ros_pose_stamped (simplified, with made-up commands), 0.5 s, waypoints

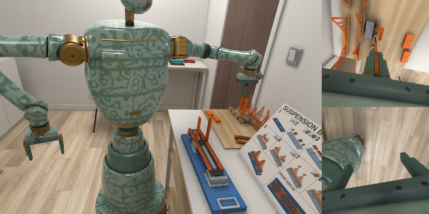R 152 -398 790, 0 0 -100, 0 -100 0, 110. L 174 647 955, 0 0 -100, -33 -94 0, 6. Base. Camera 965 -249 1376, -81 38 -44, 40 92 5
right_pose: {position: {x: 0.1517, y: -0.3982, z: 0.7899}, orientation: {x: 1.000, y: 0.001, z: 0.000, w: 0.001}}
right_gripper: {position: 0.1100}
left_pose: {position: {x: 0.1743, y: 0.6471, z: 0.9554}, orientation: {x: 0.986, y: -0.167, z: -0.001, w: 0.000}}
left_gripper: {position: 0.0059}
base: {forward: 0.0000, left: 0.0000, turn_left: 0.000}

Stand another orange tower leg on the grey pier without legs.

right_pose: {position: {x: 0.1520, y: -0.3982, z: 0.7901}, orientation: {x: 1.000, y: 0.001, z: 0.000, w: 0.001}}
left_pose: {position: {x: 0.2636, y: 0.4953, z: 0.9773}, orientation: {x: 0.987, y: -0.159, z: 0.000, w: 0.001}}
left_gripper: {position: 0.0063}
base: {forward: -0.0002, left: 0.0001, turn_left: 0.000}
